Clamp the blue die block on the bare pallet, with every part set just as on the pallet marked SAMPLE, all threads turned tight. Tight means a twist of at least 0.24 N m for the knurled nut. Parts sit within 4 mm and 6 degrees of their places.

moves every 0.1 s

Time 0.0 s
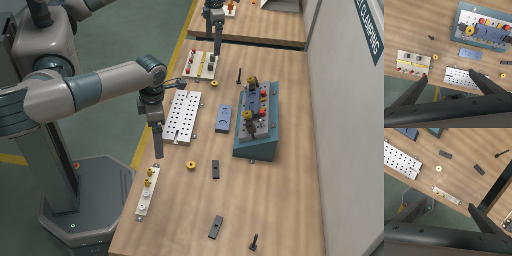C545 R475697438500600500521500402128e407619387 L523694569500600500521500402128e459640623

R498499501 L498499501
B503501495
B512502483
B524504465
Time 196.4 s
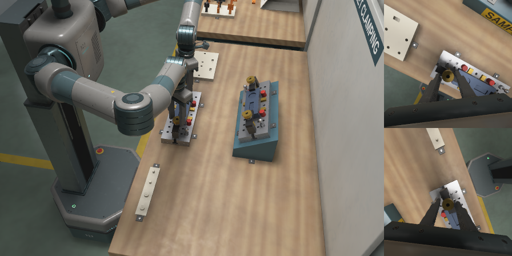C545 R488744506500600499419500559047e462658428 L496744559500600500555500416047e497656642

R499499501500427500500 L499500500499428500500
R499499500500427500500e501504501 L499500500499427500500
R499499500500427501500 L499499500500427500500
R499499500500428501500 L499499500500427500500
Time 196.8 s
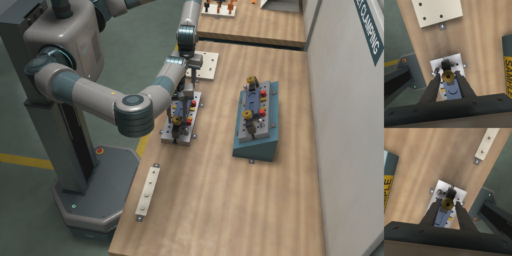C545 R488744506500600499402500480047e462659428 L496744559500600500599500483047e497655642

R499500500500428501500e501505499 L499499500500428500500e500496498
R499499500500428500500 L499499500500428500500
R499499500500427500500 L499499500500428500500e499492498
R499499500500427500500 L499499500500427500500
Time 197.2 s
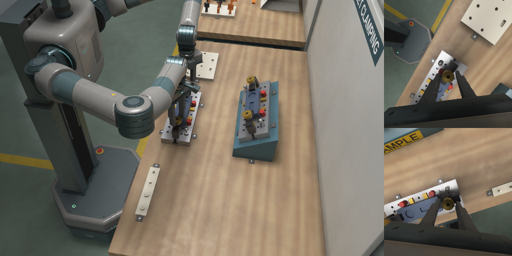C545 R488744506500600499447499415047e462661427 L496744559500600500580500560047e497653641

R499499500500427500500e500504499 L499499501500427500500
R499499500500428500500 L499499501500427500500
R499499500500428500500 L499499500500428500500
R499500501500428501500e501503500 L499499500500428500500e500495497
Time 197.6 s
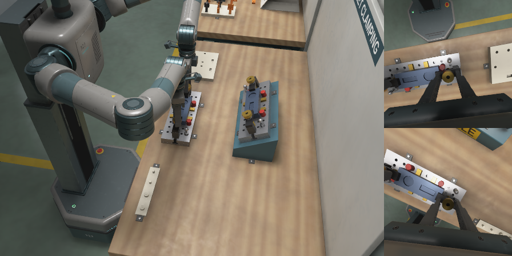C545 R488744506500600500526500404047e462662427 L496744560500600500510500600047e497651641

R499500500500427501500 L499499500500428500500
R499499500500431500500 L499499500500431500500
R499499500500450500500 L498500501500450500500
L499499500500472500500
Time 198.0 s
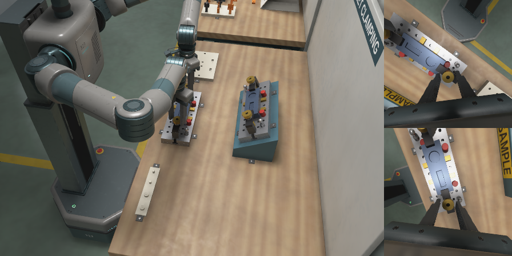C545 R488744506500600500586500449047e462663427 L496744559500600500438500579047e496650640

R499499501500490500500
hold
hold
hold
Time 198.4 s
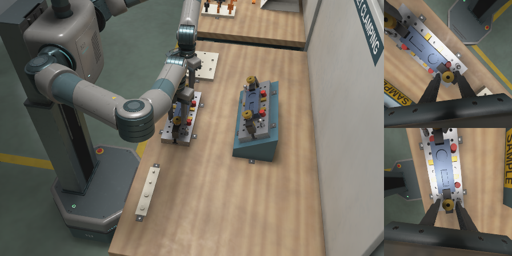C545 R488744506500600500590500456047e462664427 L496744559500600500431500573047e496649640

R499499500500500500460 L499499500500500500460
R499499500500500500460 L499499501500500500460
R499499500500500500460 L499499501500500500465
R499499500500500500490
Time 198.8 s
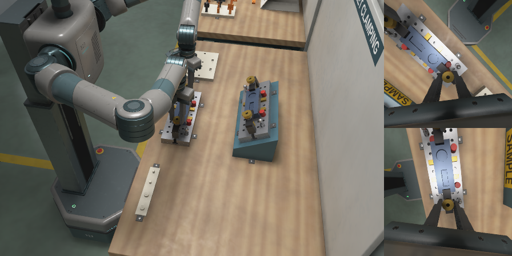C545 R488744506499600500590500457035e462664427 L496744560500600500431500573035e496649640

R499499500500500499490
R499499500500500499490
R499499500500512499500 L498499500500512500500e500499497
R499499500500533500500e501497503 L499499500500533500500
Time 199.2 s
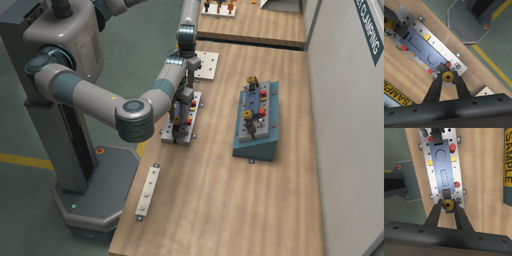C545 R488744506500600500587500451035e462664427 L496744560500600500436500577035e496649640

R499499500500553500500 L499499500500553500500
R499499500499565500500 L499499500500565500500
R499499500499569500500e501497502 L499499500500569499500e502508501
R499499500499570500500 L499499500500570499500
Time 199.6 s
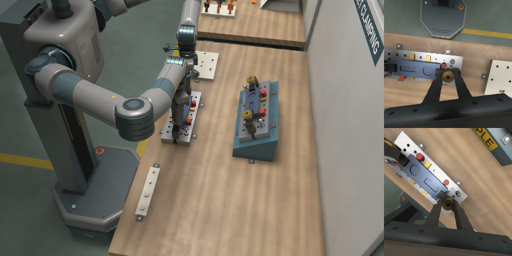C545 R488744506500600500535500406035e462663427 L496744560500600500501500600035e497651640

R499499500500570500500 L499499500499570499500
R499499500500570500500e500497501 L499499500500570500500e501506502
R499499500500570500500 L499499500500570500500
R498499500499570500500 L499499499500570500500
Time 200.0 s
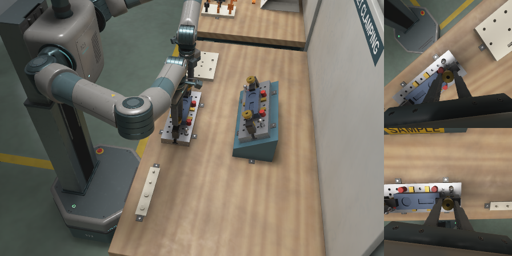C545 R488744506500600500458500409035e462661427 L496744560500600501572500570035e497653641

R498499500499570500500e501496502 L499499499499570500500e501506502
R498499500500570500500 L499499499499570500500
R498499500500570500500 L499499500499570500500
R498499500500570500500e501497501 L498499499499570500500e500506502
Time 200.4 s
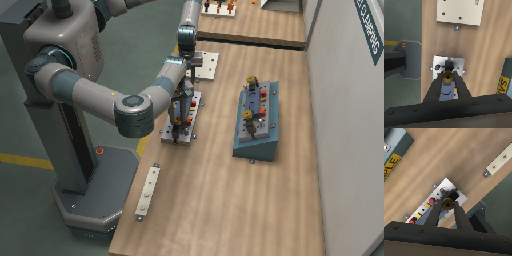C545 R488744506501600500406501466035e462660427 L497744560500600500600500498035e497654641

R498499500500570501500 L498499499499570500500
R498499500500570501500 L498499499500570500500
R498499500500570501500e501497502 L498499500500570500500
R498499500500570500500 L498499500500570501500
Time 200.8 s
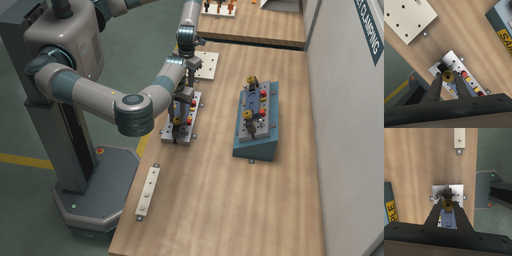C545 R488744506500600500410500543035e462659427 L497744560500600500569500427035e497656641

R499499501500571500500 L498499500500570501500e501506501
R499499501500571500500 L498499500500570500500
R499499501500571500500e501496502 L498499500500571500500e500503500
R499499501500570500500 L498499500500571500500
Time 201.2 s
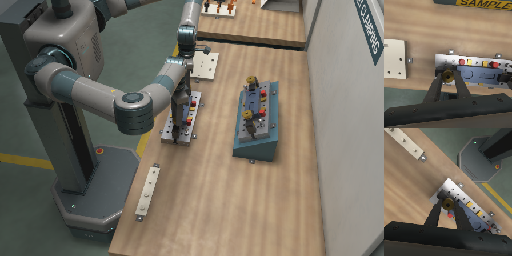C545 R488744506500600500468500595035e462658428 L497744559500600500496500400035e498658642

R499499501500567500500 L498499500500567500500
R499499501500562500500e501495503 L497499500500562500500
R499499500500554500500 L498499500500554500500
R499499500500546500500 L498499500500546500500e501503500
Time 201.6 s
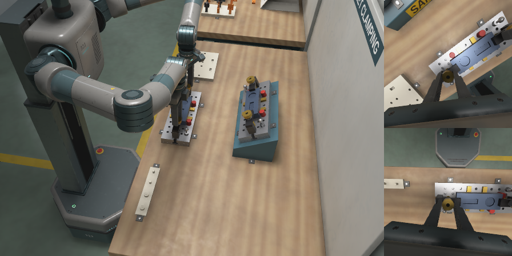C545 R488744506500600500535500594035e462656428 L497744559500600500434500425035e498659642

R499499500500540500500 L498499500500540500500
R499499500499537500500 L498499501500537500500
R499499500499532500500 L498499501500532500500
R499499500499525500500 L498499501500525500500
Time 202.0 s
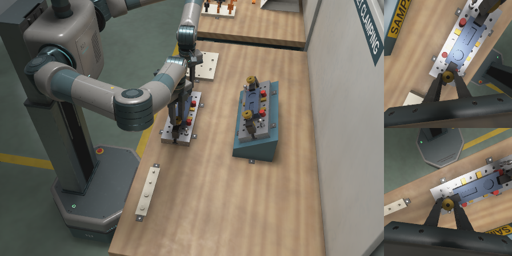C545 R488744506500600500568500573035e462655428 L497744559500600500410500456035e498660642

R499499500500518500500 L498499501500518500500
R499499500500514500500 L498499501500514500500e500500499
R499499500500513500500 L498499501500513500500
R499499501500512500500 L498499501500513500500
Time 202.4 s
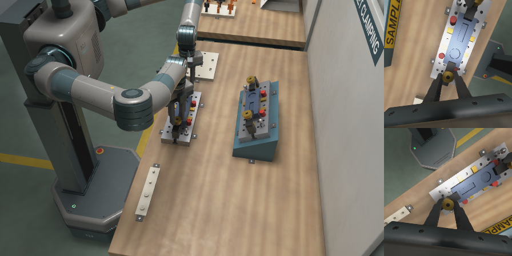C545 R488744506500600500579500561036e462655428 L497744559500600500404500471035e498660642

R499499501499510500500 L498499501500511500500
hold
hold
R499499500500502500500
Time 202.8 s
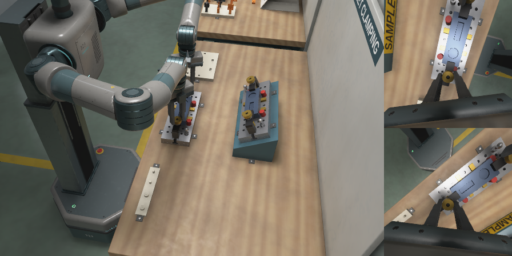C545 R488744506500600499583501556035e462655429 L497744559500600500403500478035e498660642

hold
hold
R499499500500500500512
hold
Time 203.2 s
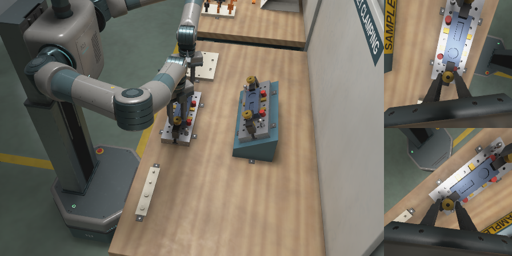C545 R488744506499600500583501555047e462655429 L497744559500600500402500478035e498660642

hold
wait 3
R498499501500497499500
R498499501500482499500
R499499501500463500500e501503500
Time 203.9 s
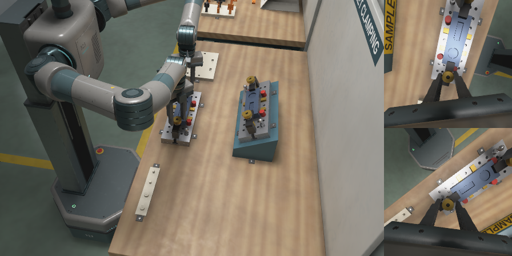C545 R488744506500600500578500563047e462655429 L497744559500600500402500478035e498660642

R499499500500449500500
R499499500500442500500
R499499500500441500500e500504498
R499499500500443500500
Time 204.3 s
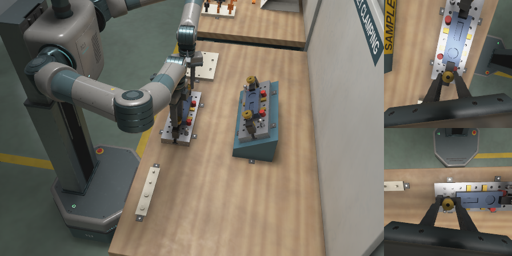C545 R488744506500600499525501597047e462656428 L497744559500600500402500478035e498660642

R499499500500459500500
R499499501500477500500
hold
hold
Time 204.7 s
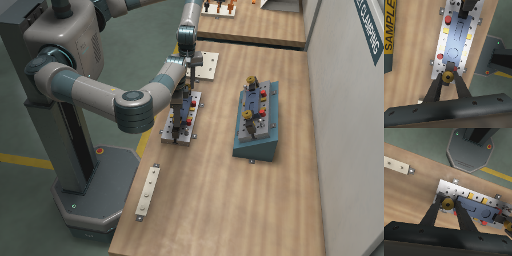C545 R488744506500600499497501600047e462656428 L497744559500600500402500479035e498660642

hold
R499499500500500500460
R498499500500500500460
R498499501500500500465
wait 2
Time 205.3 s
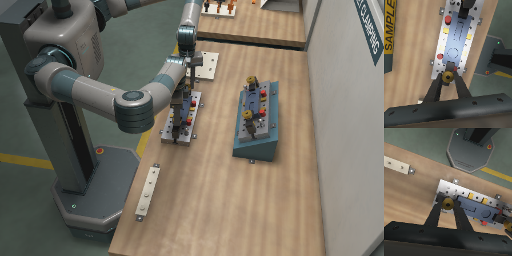C545 R488744506500600499497501600035e462656428 L497744559500600500402500479035e498660643

hold
R499499501500503500500
R499499501500518500500
R499499501500534500500
R498499501500541500500e500498500
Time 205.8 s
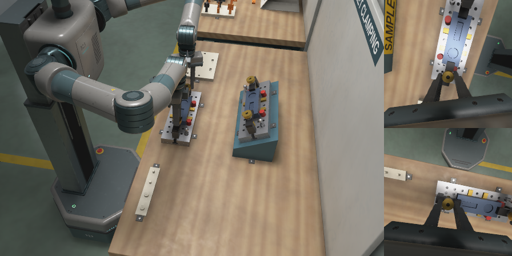C545 R488744506500600499518501598034e462656428 L497744559500600500402500479035e498660643

R498499501500539500500
R498499501500535500500
R498499501500531500500
R499499501500526500500
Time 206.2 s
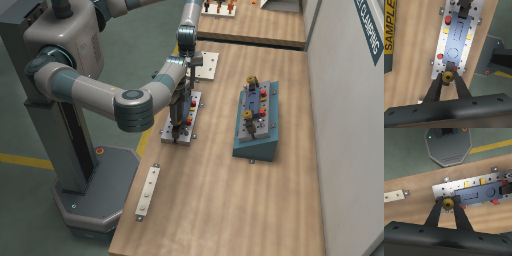C545 R488744506500600500553501585034e462656428 L497744559500600500402500479035e498660643

R499499501500519500500
R499499501500515500500
R499499501500513500500
R499499501500512499500
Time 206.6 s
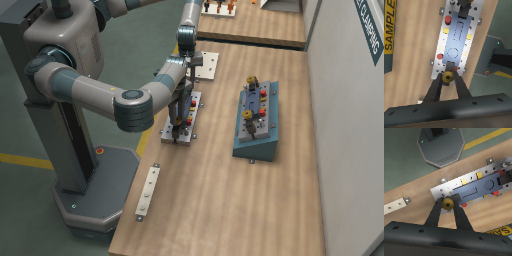C545 R488744506499600500566501575034e462656428 L497744559500600500402500479035e498660643

R499499501500512499500
R499499501500512500500e501497503
R499499500500512500500
R499499500500512500500
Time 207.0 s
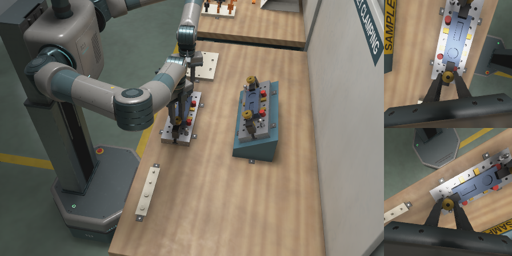C545 R488744506500600500574500568034e462655429 L497744559500600500402500479035e498660643

R499499501500500500500 L499499501
hold
hold
hold
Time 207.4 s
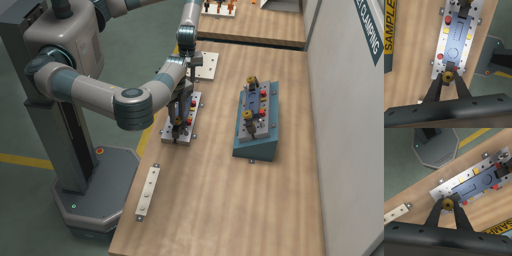C545 R488744506500600500574500567034e462655429 L497744559500600500402500479035e498660643

R499499500
R499499500500498500531 L499499501500500500531
hold
L499499500
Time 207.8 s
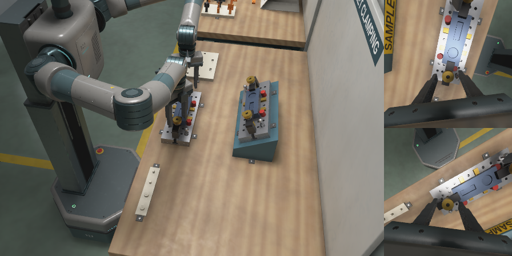C545 R488744506500600500573500568065e462655429 L497744560500600500402500479065e498660643

hold
hold
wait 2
R499494500 L499494500
R499486500 L499486501
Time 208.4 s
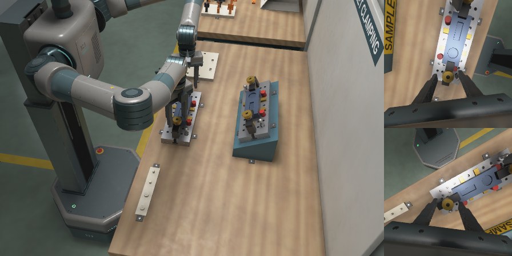C545 R488743506500600500573500569065e462655429 L497744559500600500402500479066e498660643

R498476500 L498476501
R497469499 L497469503
R493465494 L495466509500497500500
R488465487 L492465516500494500500
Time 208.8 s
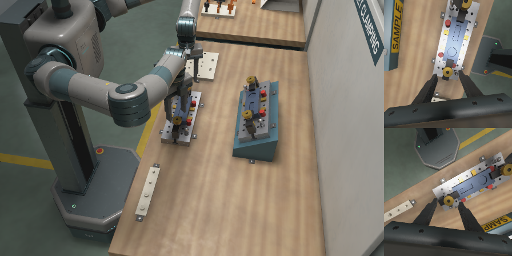C545 R487734505500600500573500569065e460650428 L496734561500600500403500477066e496655644

R480466479 L488466526500487500500e485479526
R475467473 L485467534500482500500e481480533
R471468469 L483468539500477500500e477480538
R470469468 L482469541500475500500
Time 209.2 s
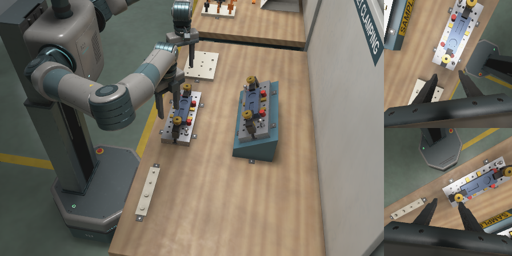C545 R479723497500600500573500569065e451644419 L491724571501600499409500458066e490648655

R473474471 L484474537500477500500
R478480476 L487479530500481501500
R485487484 L491487519501487501500
L496493510
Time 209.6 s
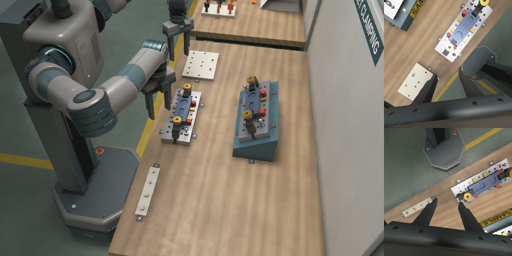C545 R473717489500600500573500569065e440642411 L487717581501600499420500440066e483645665

hold
hold
hold
hold
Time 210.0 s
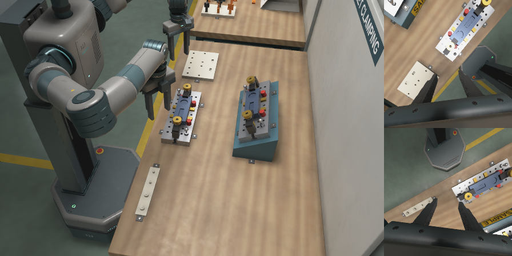C545 R472716488500600500573500569065e440642411 L487717581500600500421500439066e483644666

hold
hold
R498499500
hold
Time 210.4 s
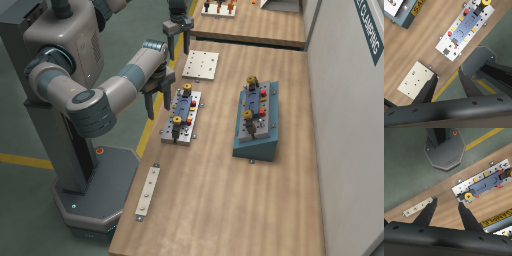C545 R472716488500600500573500569065e440642411 L487717581500600500421500439066e483644666

hold
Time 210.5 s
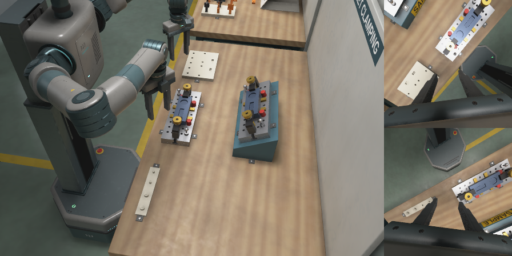C545 R472716488500600500573500569065e440642411 L487717581500600500421500439066e483644666

hold
hold
hold
hold
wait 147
done
